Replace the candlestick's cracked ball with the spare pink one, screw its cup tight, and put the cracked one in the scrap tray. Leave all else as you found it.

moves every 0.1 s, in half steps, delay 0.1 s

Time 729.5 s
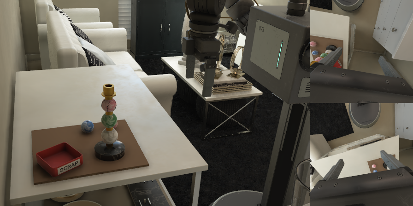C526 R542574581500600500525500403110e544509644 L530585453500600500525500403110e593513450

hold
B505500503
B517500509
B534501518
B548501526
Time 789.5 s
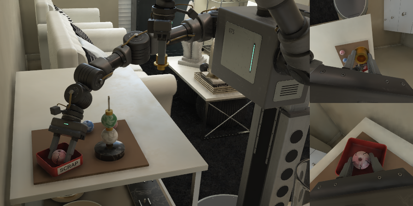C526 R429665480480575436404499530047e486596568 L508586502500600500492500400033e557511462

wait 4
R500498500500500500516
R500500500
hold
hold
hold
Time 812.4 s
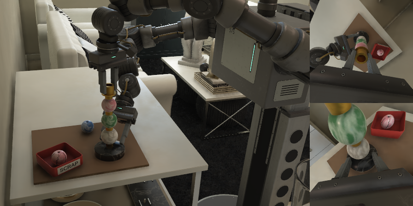C526 R468661504478564426404500529062e476603616 L467612500500600500426500433033e532534487

R500508500 L498502500500626500500e500500500
L498502500500624500500e500500498
L498502500500624500500e500498498
L498502500500624500500e500500498
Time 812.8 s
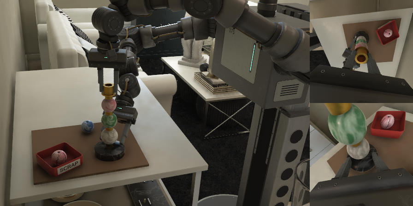C526 R468661504478564426404500529062e476603616 L467612500500600500400500509033e533533487

L498502500500624500500e500500500
L498502500500626500500e500500500
L498502500500624500500e500500500
L498502500500624500500e500500500
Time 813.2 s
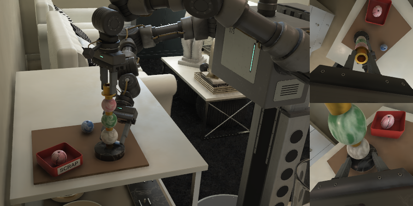C526 R468661504478564427404500529063e476603616 L467612500500600500439500579033e533533487

L498502500500626500500e500500500
L498502500500624500500e500500500
L498502500500626500500e500500500
L498502500500624500500e498502500
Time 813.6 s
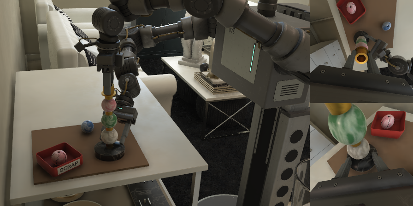C526 R468661504478564427404500529062e476603616 L467612500500600500517500598033e533533487

L498502500500626500500e498502500
L498502500500624500500e498502502
L498502500500624500500e500502502
L498502500500624500500e500500502
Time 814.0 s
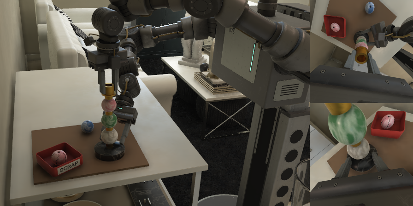C526 R468661504478564427404500529063e476603616 L467612500500600500584500554033e533533487

L498502500500626500500e502498502
L498502502500624500500
L498502500500618500500
L498502500500580500500
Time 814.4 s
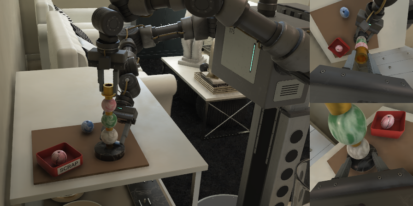C526 R468661504477564427404500529063e476603616 L467612500500600500597500475033e533532487

hold
hold
hold
L498502500500496500511
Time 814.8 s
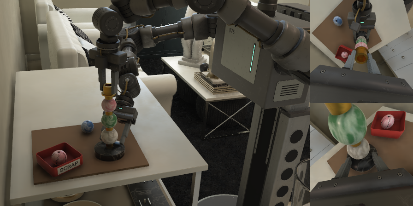C526 R468661504477564427404500529063e476603616 L467612500500600500587500451033e534530488

L498502500500486500500
L498502500500448500500
L498500500500408500500
L500500500500382500500
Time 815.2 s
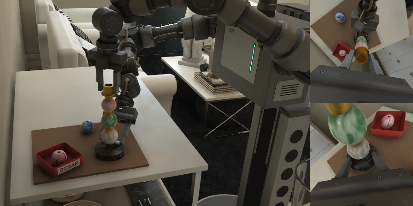C526 R468661504477564426404500529063e476603616 L467612500500600500596500470044e534531488

L500500500500376500500
L500502500500378500500
L498500498500376500500
L498502498500376500500
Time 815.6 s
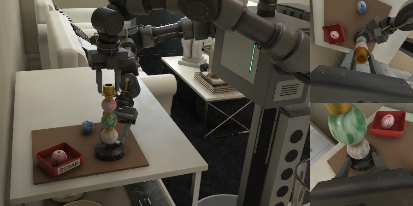C526 R468661504477564427404500529063e476603616 L467612500500600500587500549044e531535486

L500502500500376500500e492512501
L500502500500376498500e500502502
L500500500500378500500e499496504
L500500498500376500500e500498502
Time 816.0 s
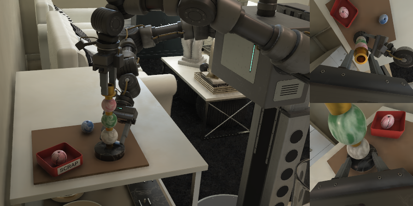C526 R468661504477564426404500529063e476603616 L467612500500600500523500597044e530538486

L498500500500374500500e500498500
L498502498500376500500e500498500
L498500500500378500500e500500502
L500502500500376500500e500500500
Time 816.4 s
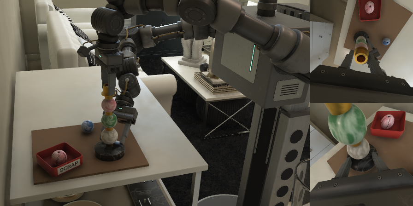C526 R468661504477564426404500529063e476603616 L467612500500600500444500583044e530538486

L500500500500376500500e500500502
L500500498500376500500e500500502
L498500498500376500500e500500502
L498502498500376500500e500500502
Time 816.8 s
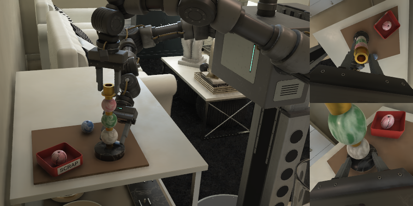C526 R468661504477564426404500529063e476603616 L467612500500600500401500515044e530538486

L498502500500376500500e500500502
L500502500500376500500e500500502
L500500500500376500500e500500500
L500500498500374500500e500500500
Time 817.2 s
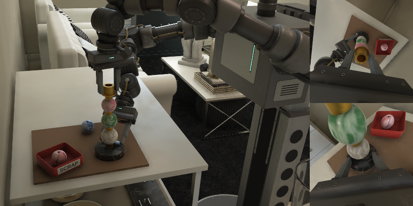C526 R468661504477564426404500529063e476603616 L467612500500600499422499437044e530538486

L498500498502376500500e498500502
L498500498502376500500e498500502
L498500500500384500500e502500500
L500502500500422500500
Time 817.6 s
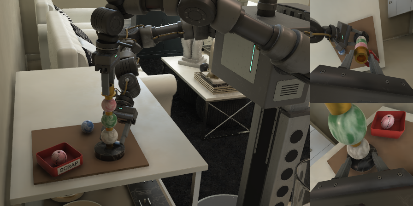C526 R468661504477564426404500529063e476603616 L467612500500600500493500400044e530538486

L500502500500464500500
hold
hold
L498500498500502500479
hold
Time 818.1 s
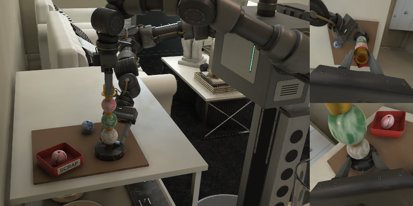C526 R468661504477564426404500529063e476603616 L467612500500600500518500402044e530538486

hold
hold
hold
hold
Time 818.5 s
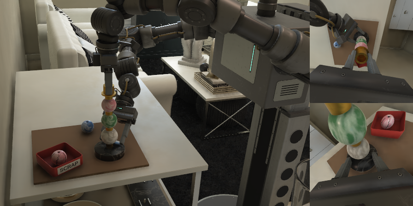C526 R468661504477564426404500529063e476603616 L467612500500600500518500402033e530538486

L500502500500506500500
L500502500500546500500
L500502500500590500500
L500502500500618500500
L500502500500622500500
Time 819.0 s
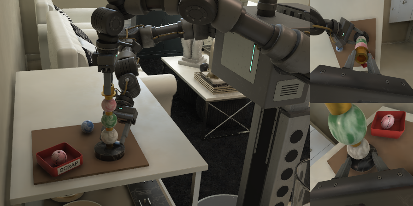C526 R468661504477564427404500529063e476603616 L467612500500600500490500401033e531537486

L500502500500624500500
L500502500500624500500e503490505
L498502500500624500500e498502502
L498502500500624500500e498504502
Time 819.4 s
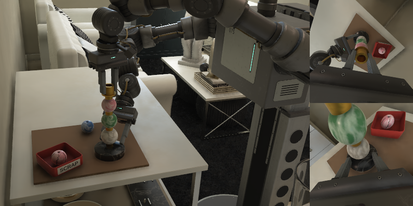C526 R468661504477564426404500529063e476603616 L467612500500600500420500440033e533533487

L498502500500626500500e500500502
L498502500500626500500e500500502
L498502500500624500500e498500500
L498502500500624500500e498502500
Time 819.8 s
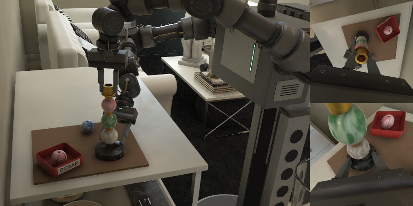C526 R468661504477564426404500529063e476603616 L467612500500600500402500519033e533533487

L498502500500624500500e498502500
L498502500500624500500e500502500
L498502500500624500500e500502500
L498502500500626500500e502500500
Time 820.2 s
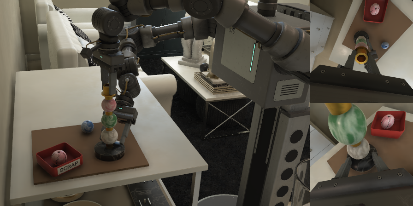C526 R468661504477564427404500529063e476603616 L468612500500600500447500585033e532533487

L498502500500624500500e500500500
L498502500500624500500e500500500
L498502500500624500500e500500500
L498502500500626500500e500500500
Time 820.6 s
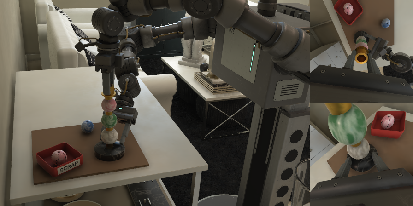C526 R468661504477564427404500529063e476603616 L468612500500600500527500596033e532533487

L498502502500626500500e502500500
L498502502500624500500e500502500
L498502502500626500500e500500500
L498502502502626500500e498500500
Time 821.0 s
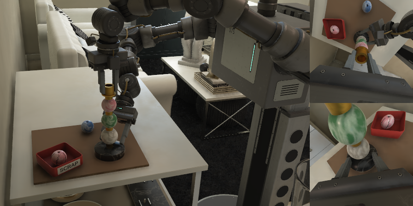C526 R468661504477564427404500529063e476603616 L468612500500600500589500546033e533533487

L498502502502626500500
L498502502502618500500
L498502502500578500500
L498502502500534500500
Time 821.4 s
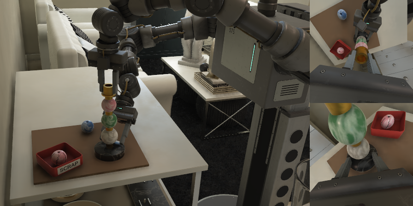C526 R468661504477564427404500529063e476603616 L467612500500600500594500465033e533532488

hold
hold
L498500500500500500500
hold
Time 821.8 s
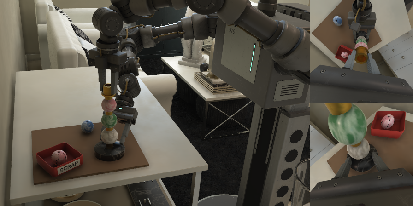C526 R468661504477564427404500529063e476603616 L467612500500600500587500451033e534531488

hold
hold
L498502500500494500512
L498502502500484500500
L498502502500448500500
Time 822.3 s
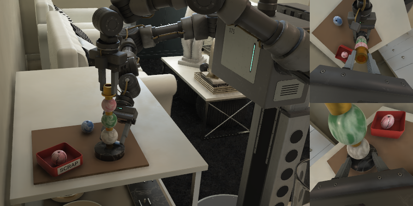C526 R468661504477564427404500529063e476603616 L467612500500600500588500452035e534531488

L500500500500408500500
L500500498500380500500
L498500498500376500500
L498502500500374500500
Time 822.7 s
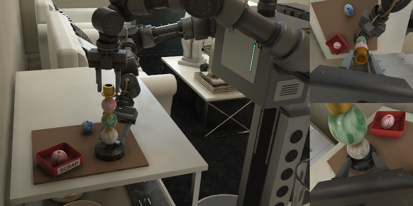C526 R468661504477564427404500529063e476603616 L467612500500600500599500510045e532533487

L500500500500376500500
L500500498500376500500e491518496
L500500498500376500500e494510501
L498500498500376500500e500502502
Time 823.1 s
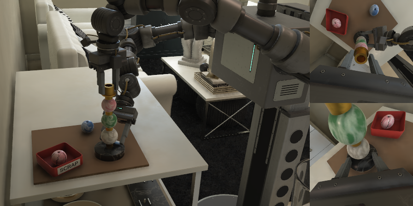C526 R468661504477564427404500529063e476603616 L467612500500600500560500580045e530538486

L500502500500376500500e500500502
L498502500500376500500e500498500
L498500500500376500500e500498500
L498500498500376500500e500498500
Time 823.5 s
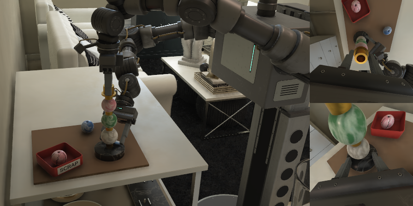C526 R468661504477564427404500529063e476603616 L467612500500600500482500598045e530538486

L500500500500376500500e500502502
L500500500500376500500e500502502
L500502500500376500500e500500502
L498502498500376500500e500500500
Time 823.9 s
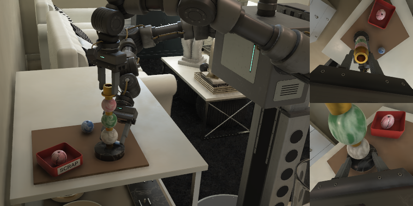C526 R468661504477564426404500529063e476603616 L467612500500600500415500553045e530538486

L498500498500378500500e502498500
L498500498500376500500e502498500
L500500500500376500500e500500502
L500500500500374500500e500500500
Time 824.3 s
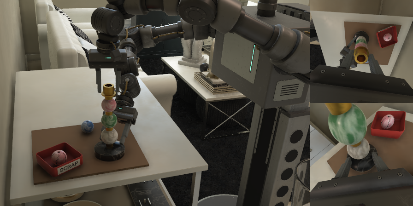C526 R468661504477564426404500529063e476603616 L467612500500600499403500474045e530538486

L500500500500376500500e500500500
L498502498500376500500e500500500
L498502500502376500500e500500500
L498500500502376500500e500500500
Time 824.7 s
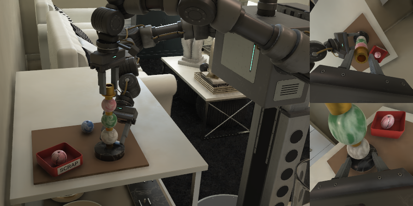C526 R468661504477564426404500529063e476603616 L467612500500600499454499411045e530538487

L500500500500382500500e500502500
L500500500500422500500
hold
L498500498
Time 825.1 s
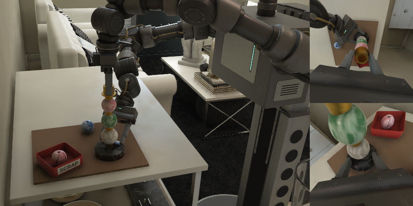C526 R468661504477564426404500529063e476603616 L467612500500600500517500401045e530538487

hold
hold
L498502500500500500479
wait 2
L500500498
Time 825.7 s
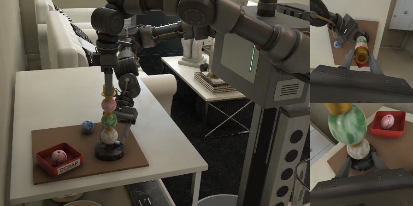C526 R468661504477564426404500529063e476603616 L467612500500600500518500402042e530539487

hold
hold
L500500500500524500500
L500500500500568500500
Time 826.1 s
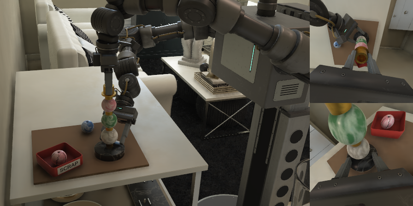C526 R468661504477564427404500529063e476603616 L467612500500600500518500402033e530539486

L500500500500606500500
L500500500500622500500
L500500500500626500500
L500500500500624500500e507486505
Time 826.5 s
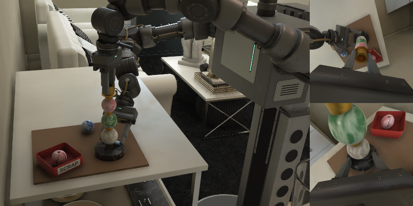C526 R468661504477564427404500529063e476603616 L467612500500600500461500408033e531535486

L500500500500624500500e503492505
L498500500500624500500e500500502
L498500500500626500500e500498502
L498500500500626500500e500500502
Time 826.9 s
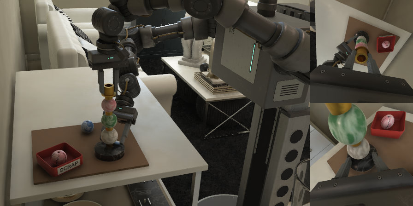C526 R468661504477564427404500529063e476603616 L467612500500600500406500467033e533533487

L498500500500624500500e502498502
L498500500500624500500e500502500
L498500500500626500500e498504500
L498500500500624500500e498502500
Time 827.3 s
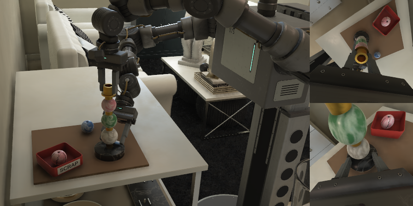C526 R468661504477564427404500529063e476603616 L467612500500600500412500547033e533533487

L498500500500624500500e500500500
L498500500500624500500e502500500
L498500500500626500500e502500500
L498500500500626500500e502500498
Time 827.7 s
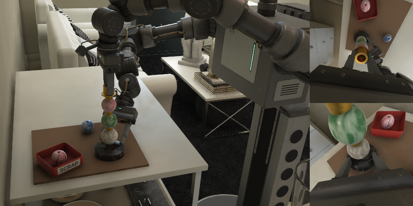C526 R468661504477564427404500529063e476603616 L468612500500600500475500597033e532533487

L498500500500626500500e502498498
L498500502500626500500e500500500
L498500502502624500500e500500500
L498500502502626500500e500500500
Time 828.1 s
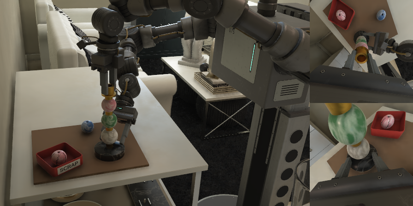C526 R468661504477564427404500529063e476603616 L468612500500600500555500584033e532533487

L498500502502626500500e502498500
L498500502502624500500e500498498
L498500502502626500500
L498500502500624500500e506488503
